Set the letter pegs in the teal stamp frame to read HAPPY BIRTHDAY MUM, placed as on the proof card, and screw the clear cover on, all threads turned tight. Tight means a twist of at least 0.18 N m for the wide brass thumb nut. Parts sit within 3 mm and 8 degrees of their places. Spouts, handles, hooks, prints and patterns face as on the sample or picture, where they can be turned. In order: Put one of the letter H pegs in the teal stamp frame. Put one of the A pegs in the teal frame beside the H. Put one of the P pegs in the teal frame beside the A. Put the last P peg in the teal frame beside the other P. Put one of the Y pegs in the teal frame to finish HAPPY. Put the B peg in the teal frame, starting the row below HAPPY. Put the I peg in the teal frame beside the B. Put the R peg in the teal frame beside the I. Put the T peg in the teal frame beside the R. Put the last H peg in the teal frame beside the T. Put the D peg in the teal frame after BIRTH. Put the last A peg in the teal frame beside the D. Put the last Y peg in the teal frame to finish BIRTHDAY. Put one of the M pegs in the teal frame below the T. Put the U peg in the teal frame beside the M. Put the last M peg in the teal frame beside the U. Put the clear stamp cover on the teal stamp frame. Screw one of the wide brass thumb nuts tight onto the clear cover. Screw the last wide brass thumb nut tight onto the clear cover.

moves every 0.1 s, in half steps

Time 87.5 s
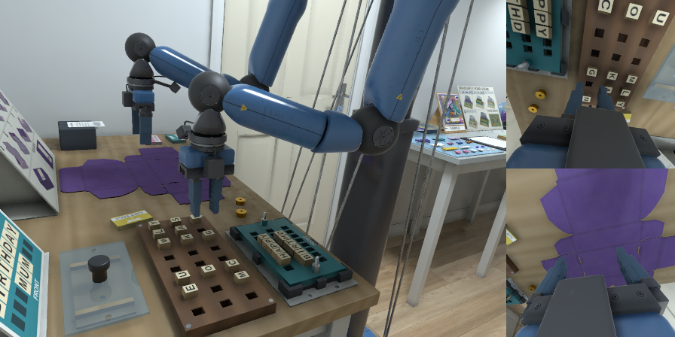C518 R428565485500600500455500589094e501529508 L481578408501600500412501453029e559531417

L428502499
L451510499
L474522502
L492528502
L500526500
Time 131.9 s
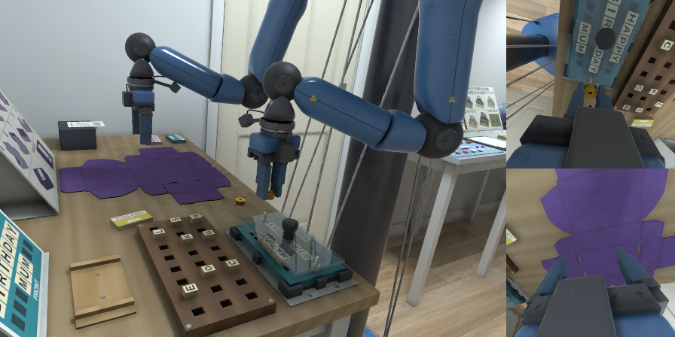C518 R428565485500600500455500589094e501529508 L512572419500600500416500446025e590531418

hold
hold
hold
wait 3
L497512505
L494524508
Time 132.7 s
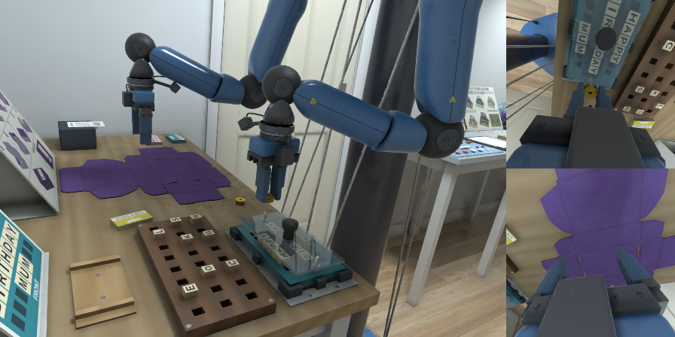C518 R428565485500600500455500589094e501529508 L512574419500600500416500446025e591531418

L495530505
L499532502
L500526500
L502518500
L502514500
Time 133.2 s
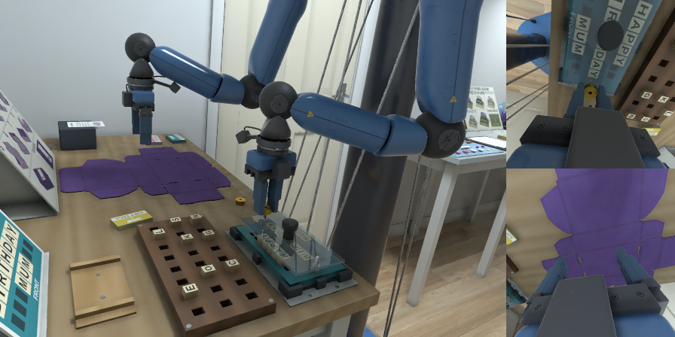C518 R428565485500600500455500589094e501529508 L512581420500600500416499446025e591531418

L500514500
hold
hold
L500500500500544500500
L500500500500586500500
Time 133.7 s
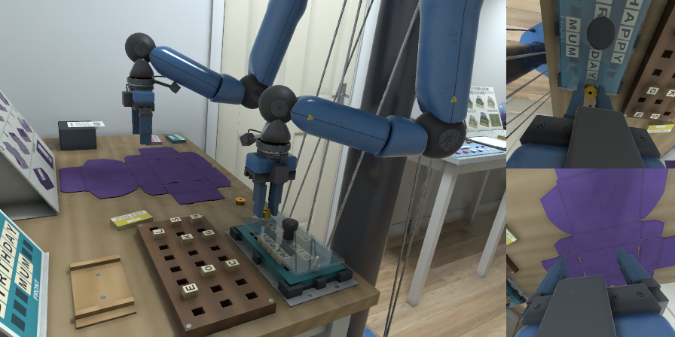C518 R428565485500600500455500589094e501529508 L512583420500600500406500466025e591531418

L500500500500600500500
L500500500500602500500
L500500500500604500500
L500500500500602500500
L500500500500602500500
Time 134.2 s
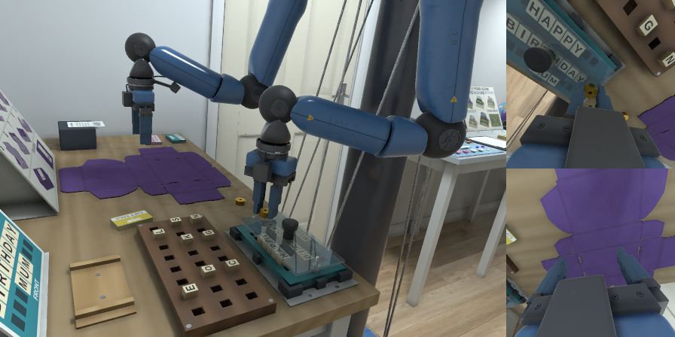C518 R428565485500600500455500589094e501529508 L512583420500600500419500559025e592531418

L500500500500604500500
L500500500498602500500
L500500500498602500500
L500500500500602500500
L500500500500602498500
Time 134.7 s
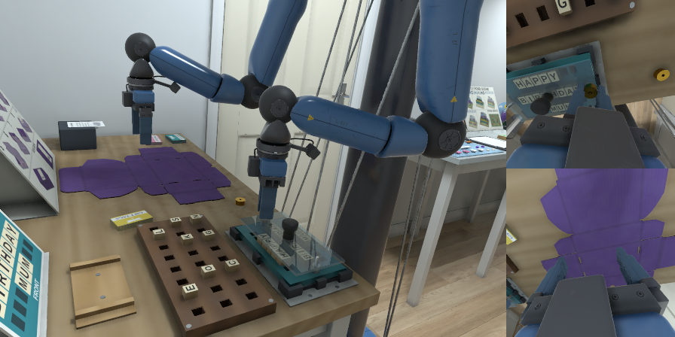C518 R428565485500600500455500589094e501529508 L512583420500600500493500600025e592531418

L500500500498602499500
L500500500500604500500
L500500500500604500500
L500500500500602500500
L500500500500602500500
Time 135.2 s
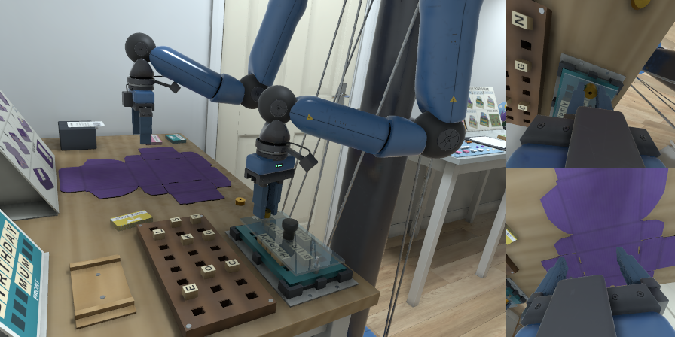C518 R428565485500600500455500589094e501529508 L512583420500600500585500553025e591531418

L500500500500602500500
L500500500500602500500
L500500500500602500500
L500500500500604500500
L500500500500604500500
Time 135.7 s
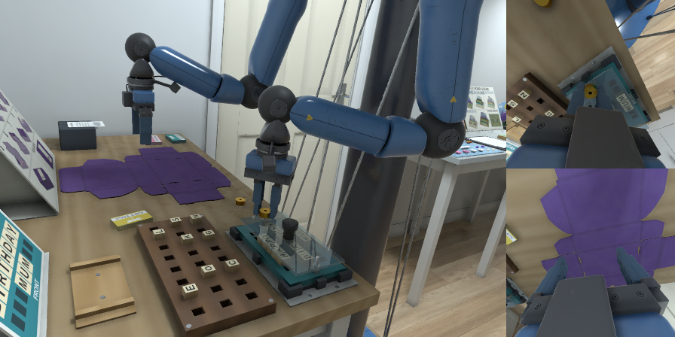C518 R428565485500600500455500589094e501529508 L512583420500600500591500459025e591531418

L500500500500602500500
L500500500500602500500
L500500500500602500500
L500500500500596500510
L500500500500560500508
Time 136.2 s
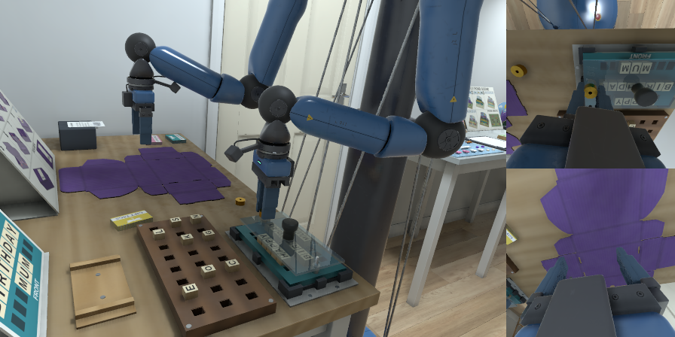C518 R428565485500600500455500589094e501529508 L512583420500600500524500403025e591531418

L500500500500522500500
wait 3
L500500500
hold
hold
L500500500500452500500
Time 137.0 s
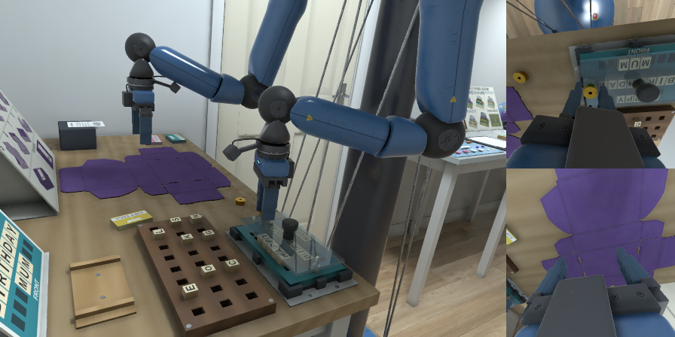C518 R428565485500600500455500589094e501529508 L512583420500600500520500402033e591531418

L500500500500406500500
L500500500500392500500
L500500500500392500500
L500500500500392500500
L500500500500392500500
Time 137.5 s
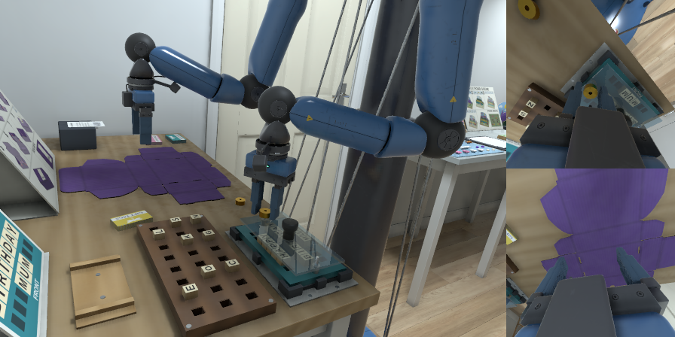C518 R428565485500600500455500589094e501529508 L512583420500600500592500461033e591531418

L500500500500390500500
L500500500500390500500
L500500500500390500500
L500500500500390500500
L500500500500390500500
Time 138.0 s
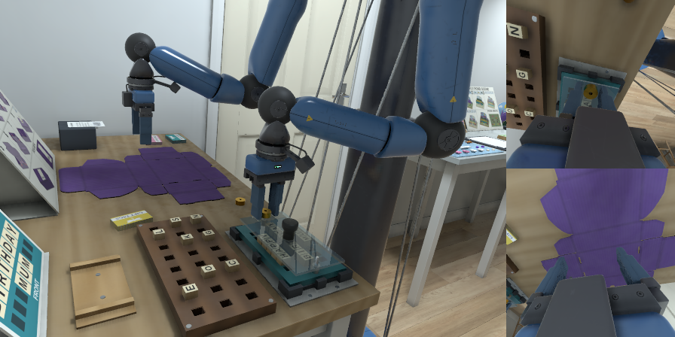C518 R428565485500600500455500589094e501529508 L512583420500600500580500560033e591531418

L500500502500392500500
L500500502500392500500
L502500500500390500500
L502498500500390500500
L500498500500392500500
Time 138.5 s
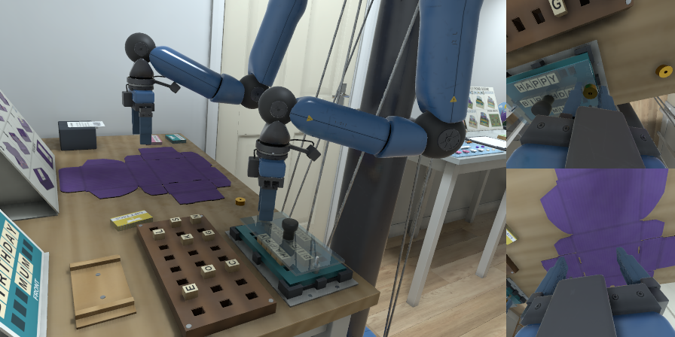C518 R428565485500600500455500589094e501529508 L512583420500600500489500599033e591531418

L500500500500392500500
L500500500500390500500
L500500500500390500500
L500500500500390502500
L500500500500392502500
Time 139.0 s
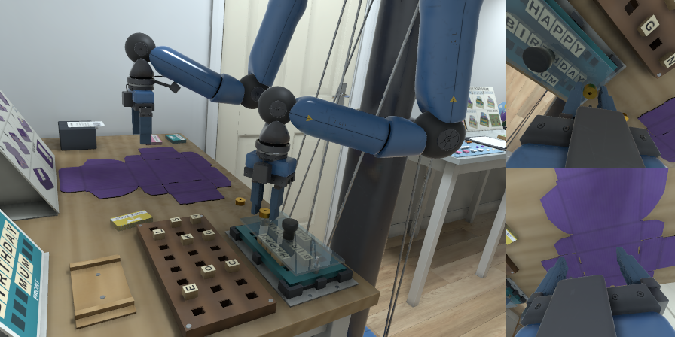C518 R428565485500600500455500589094e501529508 L512583420500600500413500550033e591531418

L500500500500392500500
L500500500500390500500
L500500500500390500500
L500500500500390500500
L500500500500392500500
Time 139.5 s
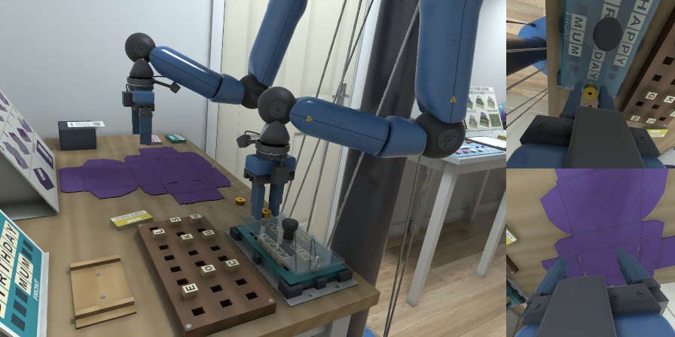C518 R428565485500600500455500589094e501529508 L512583420500600500419500441033e591531418

L500500500500392502500
L500498500500398502500
L500498500500436500500
hold
L500500500500498500500
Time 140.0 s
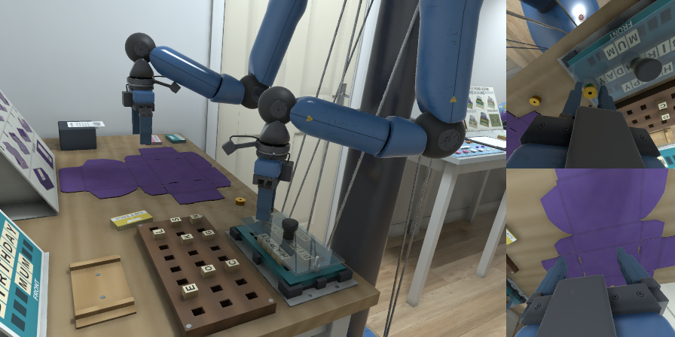C518 R428565485500600500455500589094e501529508 L512583420500600500475500403033e591531418

L500500500500500500467
hold
hold
hold
hold
hold
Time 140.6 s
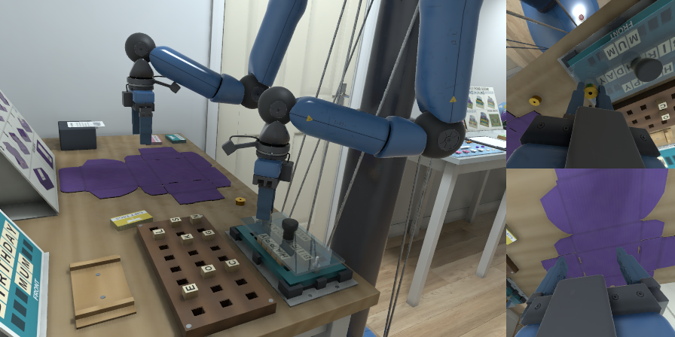C518 R428565485500600500455500589094e501529508 L512583420500600500476500403025e591531418

L502500500500508500500
L502500500500546500500
L502500500500588500500
L500500500500606500500
L500500500500608500500
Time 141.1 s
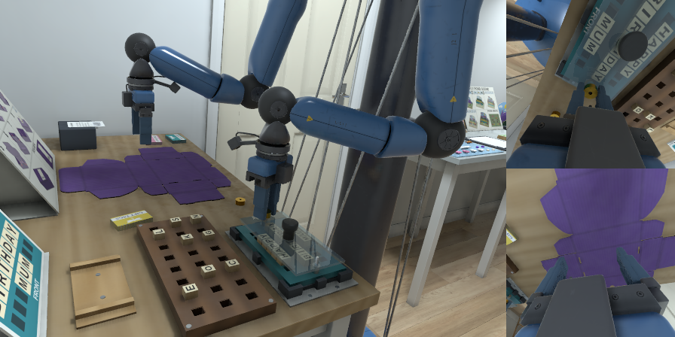C518 R428565485500600500455500589094e501529508 L512583420500600500428500430025e591531418

L500500500500608500500
L500500500500610500500
L500500500500610500500
L500500500500610500500
L500500500500610500500
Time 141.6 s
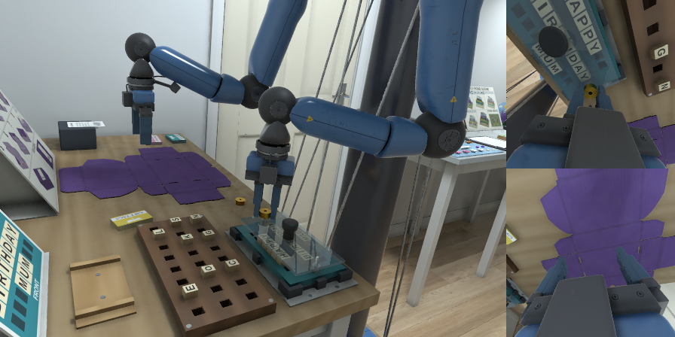C518 R428565485500600500455500589094e501529508 L512583420500600500401500516025e591531418

L500500500500608500500
L500500500500608500500
L500500500500610500500
L498500500500610500500
L498500500500610500500
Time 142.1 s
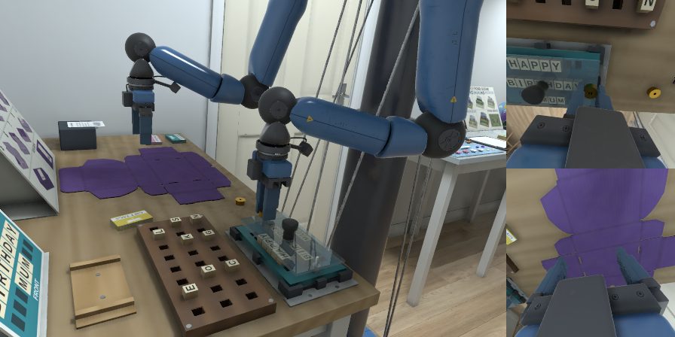C518 R428565485500600500455500589094e501529508 L512584420500600500474500597025e591531418

L498500500500610500500
L498500500500610500500
L498500500500608502500
L498500500500608502500
L499500502500610500500
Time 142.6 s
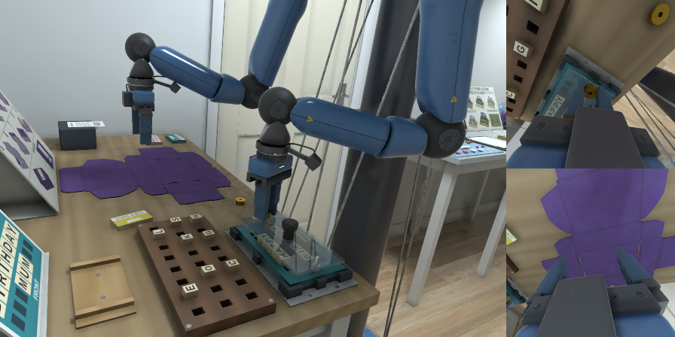C518 R428565485500600500455500589094e501529508 L512584420500600500570500571025e591531418

L499500502500610500500
L499500502500610500500
L499500502500610502500
L500500502500610502500
L500500502500608500500
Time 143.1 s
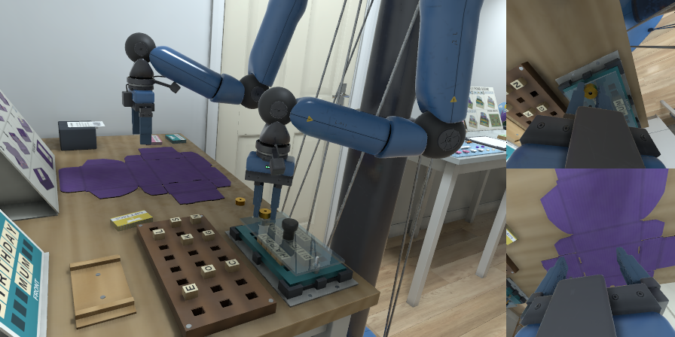C518 R428565485500600500455500589094e501529508 L512584420500600500599500485025e591531418

L500500502500608500500
L500500502500610500500
L500500502500610500500
L500500502500602500510
L500500502500562500508
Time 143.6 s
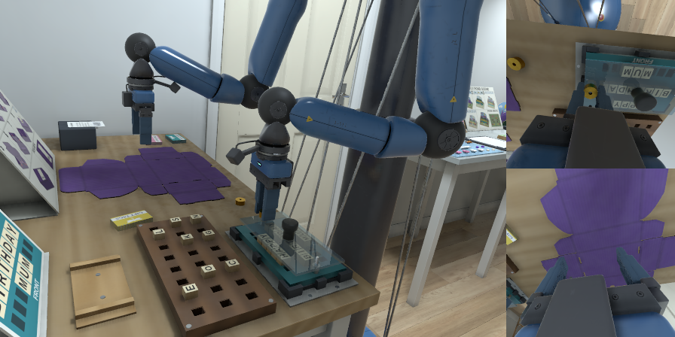C518 R428565485500600500455500589094e501529508 L512584420500600500538500408025e591531418

L500500502500522500500
hold
hold
hold
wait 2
L502500500500454500500
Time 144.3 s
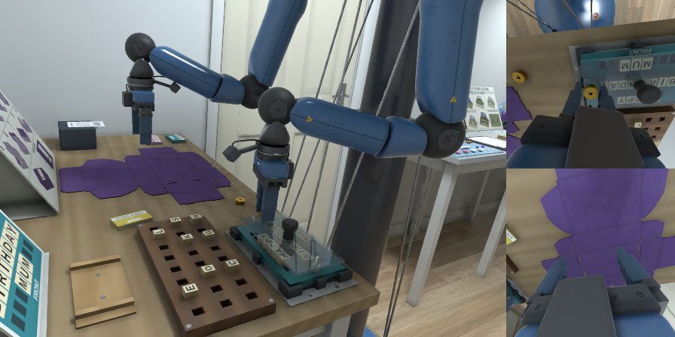C518 R428565485500600500455500589094e501529508 L512584420500600500521500402033e591531418

L502500500500408500500
L500498500500392500500
L500498500500392500500
L500500500500392500500
L500500500500390500500
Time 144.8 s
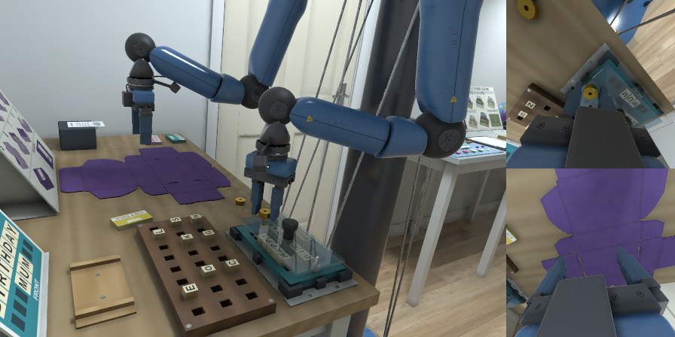C518 R428565485500600500455500589094e501529508 L512584420500600500592500461033e591531418

L500500500500390500500
L500500500500390500500
L500500500500392500500
L500500500500392500500
L500500500500390500500
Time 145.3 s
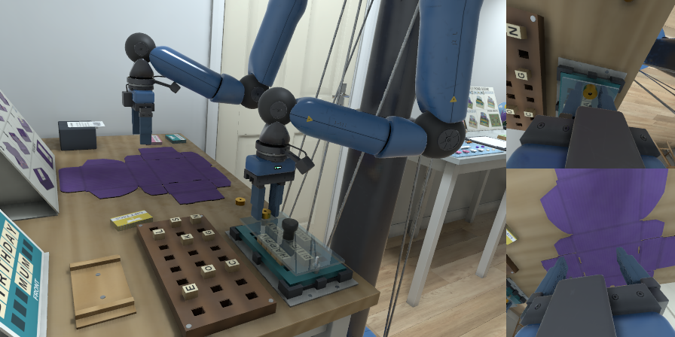C518 R428565485500600500455500589094e501529508 L512584420500600500580500560033e591531418

L500498500500390500500
L500498500500392500500
L500500500500390500500
L500500500500390500500
L500500500500392502500
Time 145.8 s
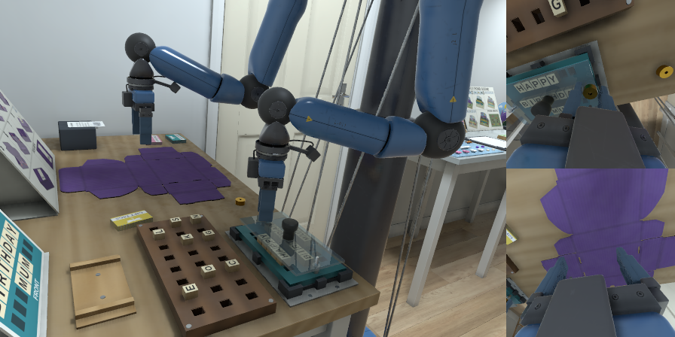C518 R428565485500600500455500589094e501529508 L512584420500600500489500599033e591531418

L500500500500392502500
L500500500500390500500
L500498500502390500500
L500498500502392500500
L502500500500392500500
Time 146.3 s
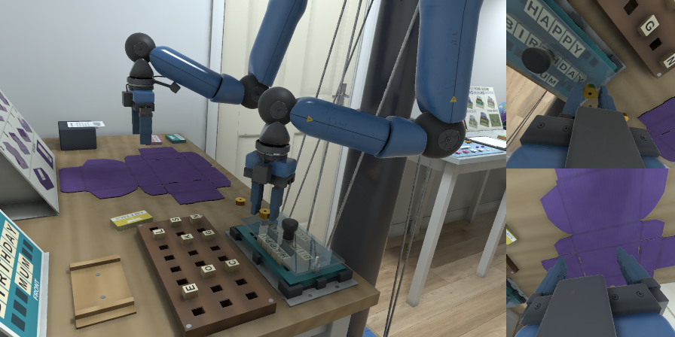C518 R428565485500600500455500589094e501529508 L512584420500600500409500541033e591531418

L500500502500392500500
L500500502500390500500
L500500500500390500500
L500500500500392500500
L500500500500392500500
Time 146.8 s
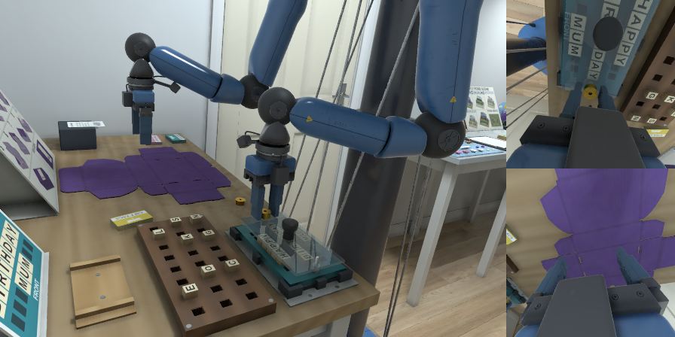C518 R428565485500600500455500589094e501529508 L512584420500600500418500442033e591531418

L500500500500390500500
L500498500500398500500
L500498500500438500500
L500500500500478500500
hold
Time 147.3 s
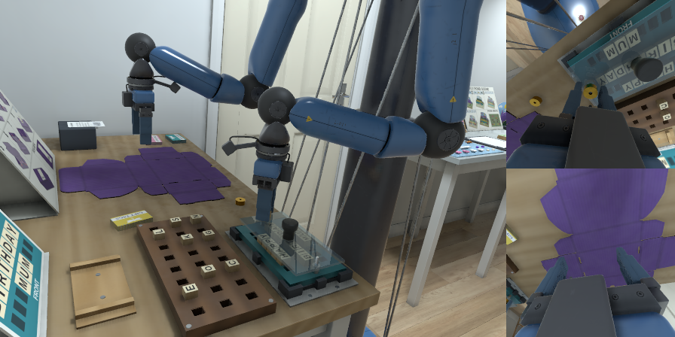C518 R428565485500600500455500589094e501529508 L512584420500600500474500403033e591531418

L500500500500500500467
hold
hold
hold
L500498500500508500500
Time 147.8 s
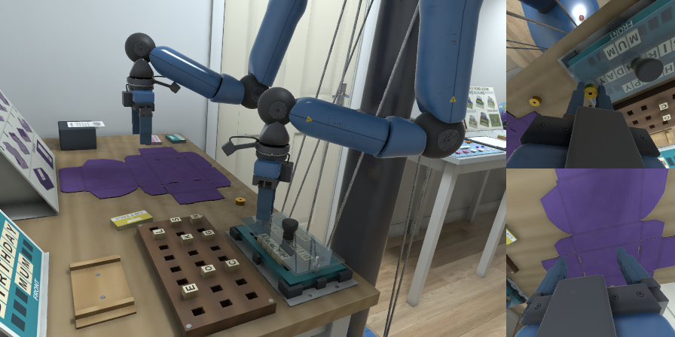C518 R428565485500600500455500589094e501529508 L512584420500600500475500403025e591531418

L500500500500546500500
L500500500500588500500
L500500500500606500500
L500500500500608500500
L500500500500610500500
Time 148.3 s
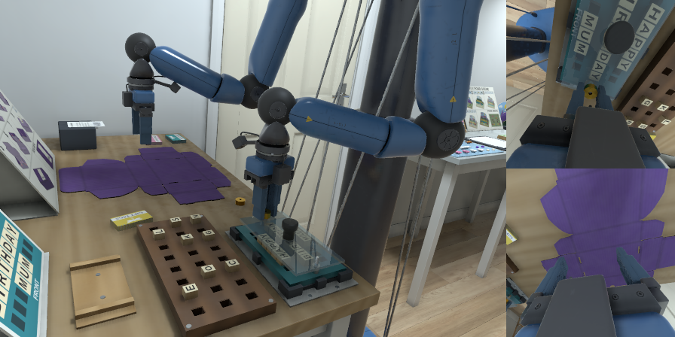C518 R428565485500600500455500589094e501529508 L512584420500600500415500447025e591531418

L500500500500610500500
L500500500500610500500
L500500500500608500500
L500500500500608500500
L500500500500610500500
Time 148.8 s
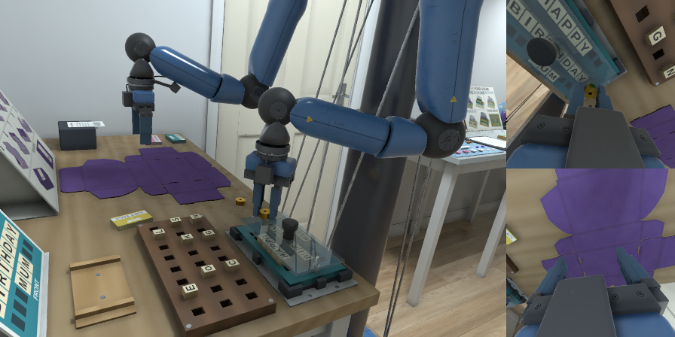C518 R428565485500600500455500589094e501529508 L512584420500600500411500546025e591531418

L500500500500610500500
L500500500500610500500
L498500500500610500500
L498500500500608500500
L498500500500608500500
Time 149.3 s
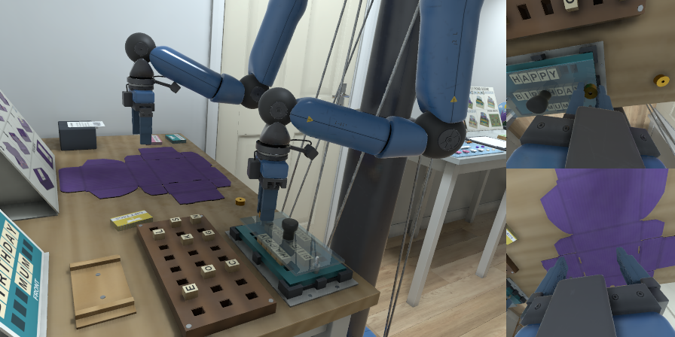C518 R428565485500600500455500589094e501529508 L512584420500600500485500599025e591531418

L498500500500610500500
L498500500500610500500
L498500500500610500500
L498500500500610500500
L499500502500608500500
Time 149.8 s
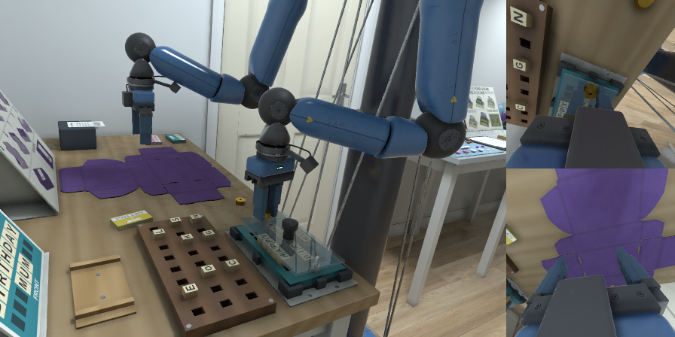C518 R428565485500600500455500589094e501529508 L512584420500600500584500554025e591531418

L499500502500608500500
L500500502500610500500
L500500502500610500500
L500500502500610500500
L500500502500610500500
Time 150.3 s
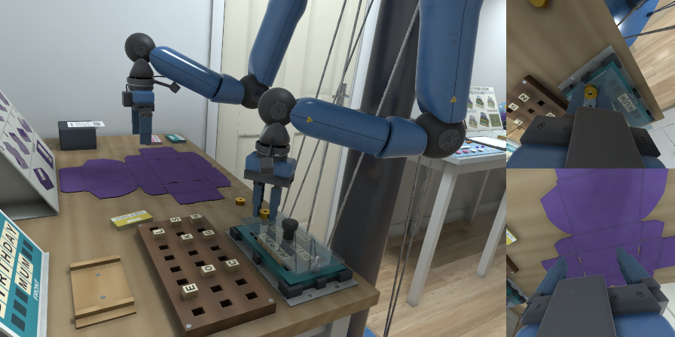C518 R428565485500600500455500589094e501529508 L512584420500600500589500455025e591531418

L500500502500608500500
L500500502500610500500
L500500502500602500510
L500498502500564500508
hold
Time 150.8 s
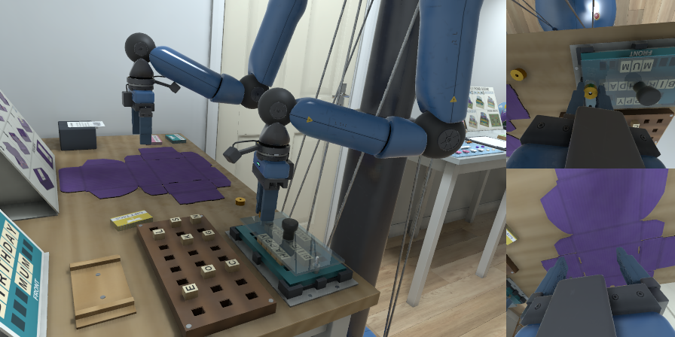C518 R428565485500600500455500589094e501529508 L512584420500600500524500403025e591531418

hold
hold
hold
hold
hold
L500500500500454500500
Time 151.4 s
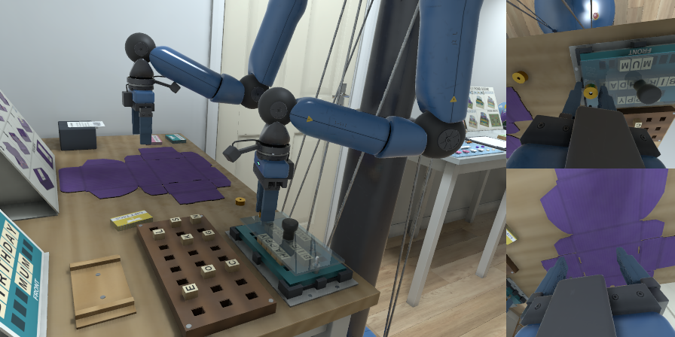C518 R428565485500600500455500589094e501529508 L512584420500600500520500402033e591531418

L500500500500408500500
L500500500500392500500
L500500500500392500500
L500500500500390500500
L502500500500390500500
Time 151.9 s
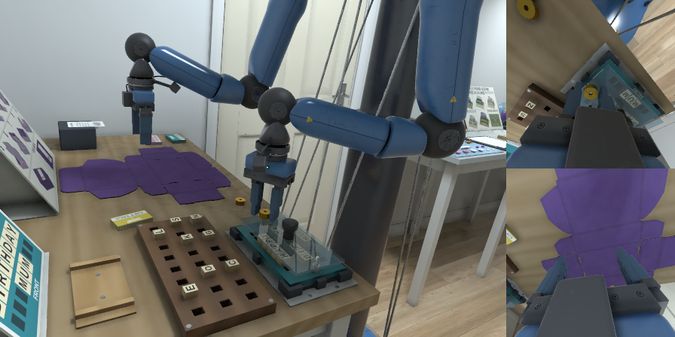C518 R428565485500600500455500589094e501529508 L512584420500600500592500461033e591531418

L502500500500392500500
L500500500500392500500
L500498500500390500500
L500498500500390500500
L500500500500392500500
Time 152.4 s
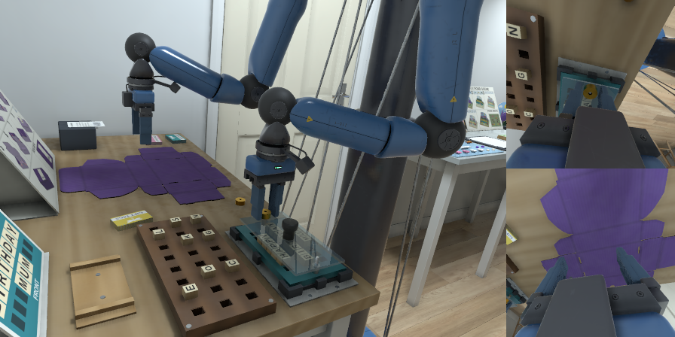C518 R428565485500600500455500589094e501529508 L512584420500600500586500551033e591531418

L500500500500392500500
L500500500500390500500
L500500500500390500500
L500500500500390500500
L500498500500390502500
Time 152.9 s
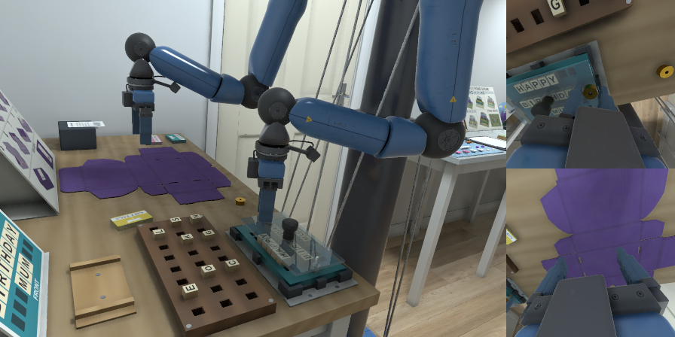C518 R428565485500600500455500589094e501529508 L512584420500600500500500600033e591531418

L500498500500392502500
L500500500502392500500
L500500500502390500500
L500500500500390500500
L500500500500392500500
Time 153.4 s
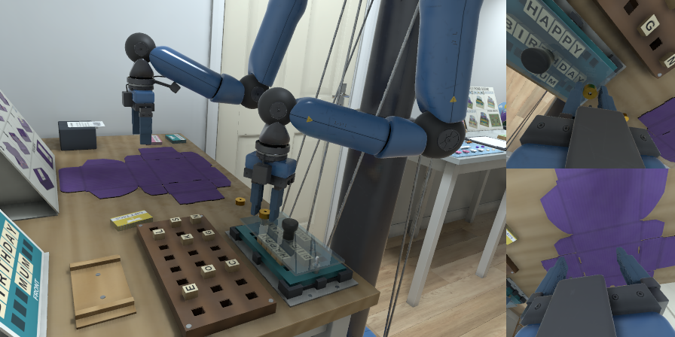C518 R428565485500600500455500589094e501529508 L512584420500600500409500541033e591531418

L500500500500390500500
L502500500500390500500
L502498501500392500500
L500498502500392500500
L500500500500390500500
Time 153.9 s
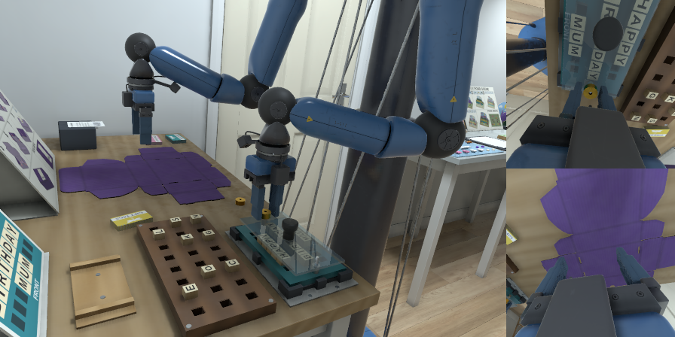C518 R428565485500600500455500589094e501529508 L512584420500600500413500451033e591531418

L500500500500390500500
L500500500500398500500
L500500500500438500500
L500500500500478500500
hold
